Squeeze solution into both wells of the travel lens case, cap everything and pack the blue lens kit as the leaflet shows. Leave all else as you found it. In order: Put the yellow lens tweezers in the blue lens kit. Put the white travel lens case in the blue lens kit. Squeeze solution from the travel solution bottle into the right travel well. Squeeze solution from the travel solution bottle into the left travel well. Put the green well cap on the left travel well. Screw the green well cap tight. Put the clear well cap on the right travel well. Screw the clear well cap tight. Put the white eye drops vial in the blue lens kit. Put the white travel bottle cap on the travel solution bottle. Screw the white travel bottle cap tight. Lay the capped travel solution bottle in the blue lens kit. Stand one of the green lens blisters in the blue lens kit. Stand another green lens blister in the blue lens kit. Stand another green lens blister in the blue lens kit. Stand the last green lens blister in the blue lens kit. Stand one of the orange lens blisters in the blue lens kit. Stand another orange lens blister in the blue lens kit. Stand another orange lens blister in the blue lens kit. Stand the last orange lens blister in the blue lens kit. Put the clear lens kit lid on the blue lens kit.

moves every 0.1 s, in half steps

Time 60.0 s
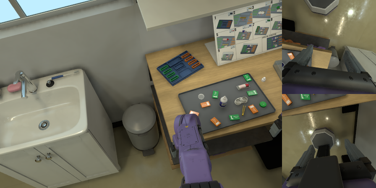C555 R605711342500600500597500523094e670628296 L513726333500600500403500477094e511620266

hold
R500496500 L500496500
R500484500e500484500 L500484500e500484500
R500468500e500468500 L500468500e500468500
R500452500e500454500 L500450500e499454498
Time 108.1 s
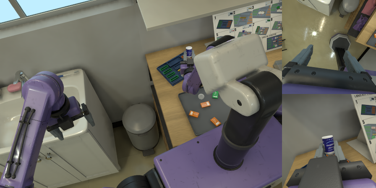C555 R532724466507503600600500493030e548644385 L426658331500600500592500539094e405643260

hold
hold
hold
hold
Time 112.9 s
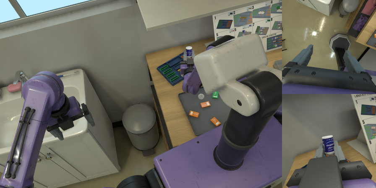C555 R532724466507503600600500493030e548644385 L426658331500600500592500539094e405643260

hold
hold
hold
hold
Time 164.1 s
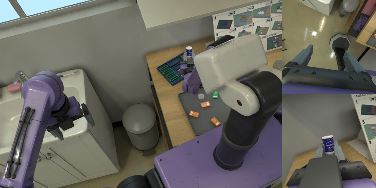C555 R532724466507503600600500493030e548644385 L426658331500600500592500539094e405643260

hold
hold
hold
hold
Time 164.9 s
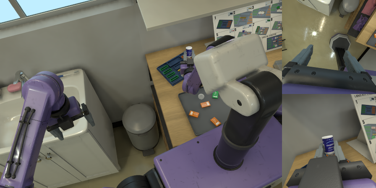C555 R532724466507503600600500493030e548644385 L426658331500600500592500539094e405643260

hold
hold
hold
hold
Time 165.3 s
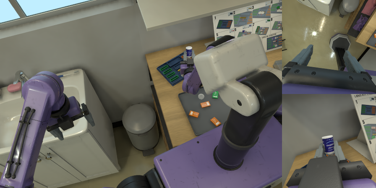C555 R532724466507503600600500493030e548644385 L426658331500600500592500539094e405643260

hold
hold
hold
hold
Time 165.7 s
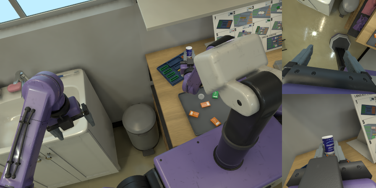C555 R532724466507503600600500493030e548644385 L426658331500600500592500539094e405643260

hold
hold
hold
hold
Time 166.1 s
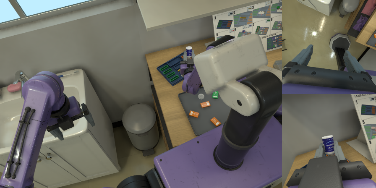C555 R532724466507503600600500493030e548644385 L426658331500600500592500539094e405643260

hold
hold
hold
hold
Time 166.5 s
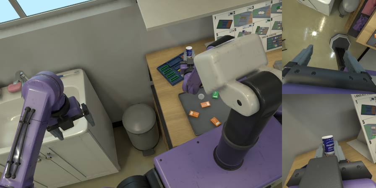C555 R532724466507503600600500493030e548644385 L426658331500600500592500539094e405643260

hold
hold
hold
hold
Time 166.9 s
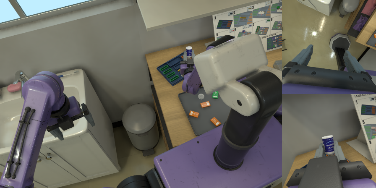C555 R532724466507503600600500493030e548644385 L426658331500600500592500539094e405643260

hold
hold
hold
hold
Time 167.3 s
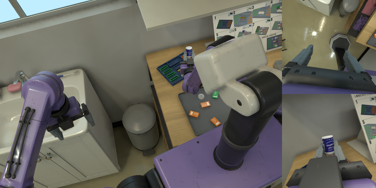C555 R532724466507503600600500493030e548644385 L426658331500600500592500539094e405643260

hold
hold
hold
hold
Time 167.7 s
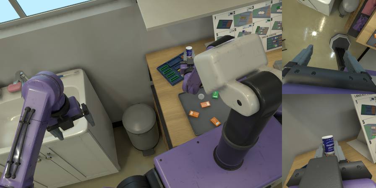C555 R532724466507503600600500493030e548644385 L426658331500600500592500539094e405643260

hold
hold
hold
hold
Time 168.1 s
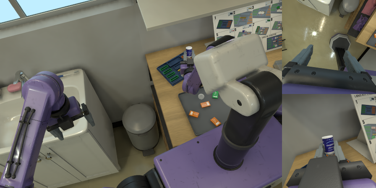C555 R532724466507503600600500493030e548644385 L426658331500600500592500539094e405643260

hold
hold
hold
hold
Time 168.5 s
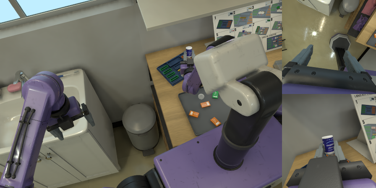C555 R532724466507503600600500493030e548644385 L426658331500600500592500539094e405643260

hold
hold
hold
hold
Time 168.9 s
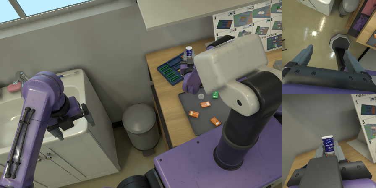C555 R532724466507503600600500493030e548644385 L426658331500600500592500539094e405643260

hold
hold
hold
hold
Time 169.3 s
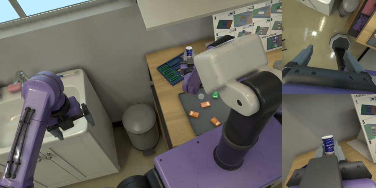C555 R532724466507503600600500493030e548644385 L426658331500600500592500539094e405643260

hold
hold
hold
hold
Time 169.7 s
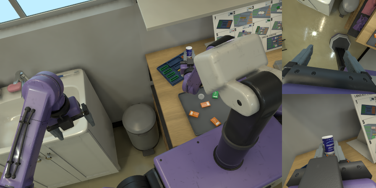C555 R532724466507503600600500493030e548644385 L426658331500600500592500539094e405643260

hold
hold
hold
hold
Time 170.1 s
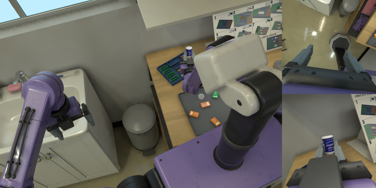C555 R532724466507503600600500493030e548644385 L426658331500600500592500539094e405643260

hold
hold
hold
hold
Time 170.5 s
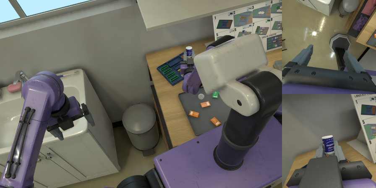C555 R532724466507503600600500493030e548644385 L426658331500600500592500539094e405643260

hold
hold
hold
hold
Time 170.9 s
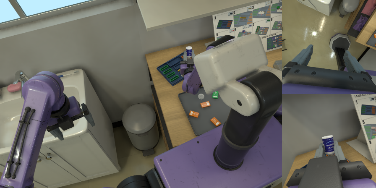C555 R532724466507503600600500493030e548644385 L426658331500600500592500539094e405643260

hold
hold
hold
hold
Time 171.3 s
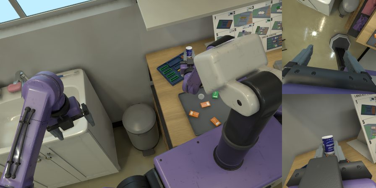C555 R532724466507503600600500493030e548644385 L426658331500600500592500539094e405643260

hold
hold
hold
hold
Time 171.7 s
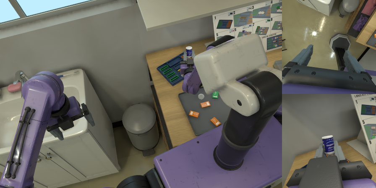C555 R532724466507503600600500493030e548644385 L426658331500600500592500539094e405643260

hold
hold
hold
hold
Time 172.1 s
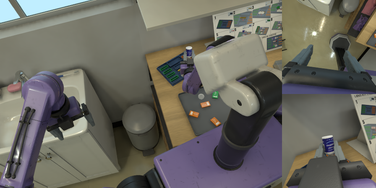C555 R532724466507503600600500493030e548644385 L426658331500600500592500539094e405643260

hold
hold
hold
hold
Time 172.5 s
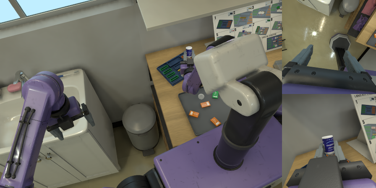C555 R532724466507503600600500493030e548644385 L426658331500600500592500539094e405643260

hold
hold
hold
hold
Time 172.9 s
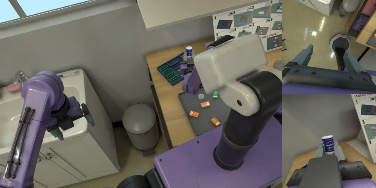C555 R532724466507503600600500493030e548644385 L426658331500600500592500539094e405643260

hold
hold
hold
hold
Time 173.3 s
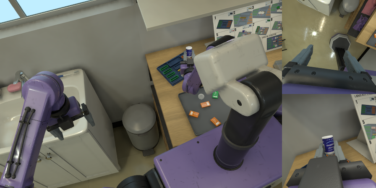C555 R532724466507503600600500493030e548644385 L426658331500600500592500539094e405643260

hold
hold
hold
hold
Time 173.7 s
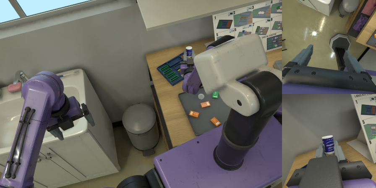C555 R532724466507503600600500493030e548644385 L426658331500600500592500539094e405643260

hold
hold
hold
hold
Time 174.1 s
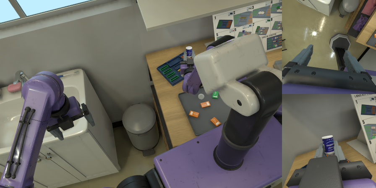C555 R532724466507503600600500493030e548644385 L426658331500600500592500539094e405643260

hold
hold
hold
hold
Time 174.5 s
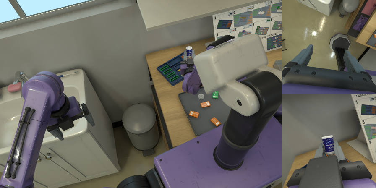C555 R532724466507503600600500493030e548644385 L426658331500600500592500539094e405643260

hold
hold
hold
hold
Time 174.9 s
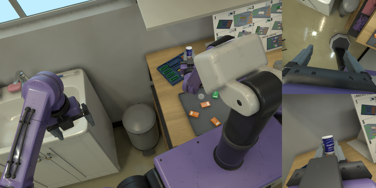C555 R532724466507503600600500493030e548644385 L426658331500600500592500539094e405643260

hold
hold
hold
hold
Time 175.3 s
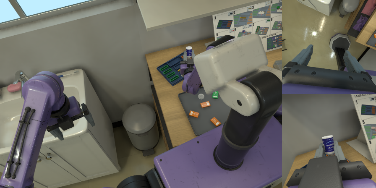C555 R532724466507503600600500493030e548644385 L426658331500600500592500539094e405643260

hold
hold
hold
hold
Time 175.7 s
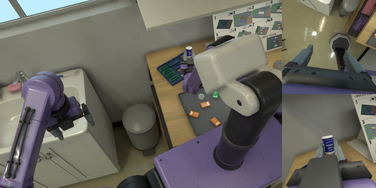C555 R532724466507503600600500493030e548644385 L426658331500600500592500539094e405643260

hold
hold
hold
hold
